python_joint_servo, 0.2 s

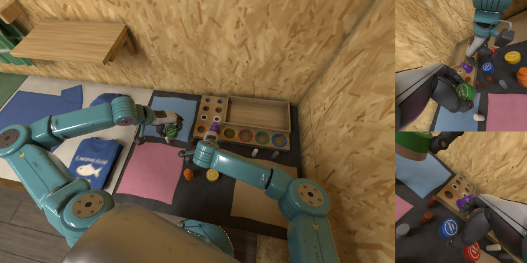R joints 82 -9 -93 85 37 -83 84, 455 157 72, 0 0 -100, 97 24 0, 72, tips 15 3 124, 21 90 126, 4 90 125. L joints 66 89 -58 133 79 -54 16, 411 303 167, 0 0 -100, -86 52 0, 44, tips 16 -16 124, 21 -75 125, 4 -76 125. Torso joints 271. Base. Camera 189 11 781, 38 28 -88, 50 -86 -6
right.servo_j([1.437, -0.165, -1.624, 1.486, 0.647, -1.457, 1.468])
right.gripper.move(0.072)
right.move_thumb(0.015, 0.003, 0.124)
right.move_index(0.021, 0.090, 0.126)
right.move_middle(0.004, 0.090, 0.125)
left.servo_j([1.155, 1.555, -1.018, 2.327, 1.376, -0.937, 0.284])
left.gripper.move(0.044)
left.move_thumb(0.016, -0.016, 0.124)
left.move_index(0.021, -0.075, 0.125)
left.move_middle(0.004, -0.076, 0.125)
torso.move(0.271)
base.move(0.000, 0.000, 0.000)

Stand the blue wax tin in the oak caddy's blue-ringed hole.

right.servo_j([1.388, -0.169, -1.617, 1.472, 0.593, -1.462, 1.451])
right.move_thumb(0.015, 0.004, 0.124)
right.move_middle(0.004, 0.091, 0.125)
left.servo_j([1.157, 1.556, -1.015, 2.329, 1.380, -0.939, 0.284])
left.gripper.move(0.029)
left.move_thumb(0.016, -0.033, 0.122)
left.move_index(0.021, -0.064, 0.123)
left.move_middle(0.004, -0.069, 0.123)
torso.move(0.270)
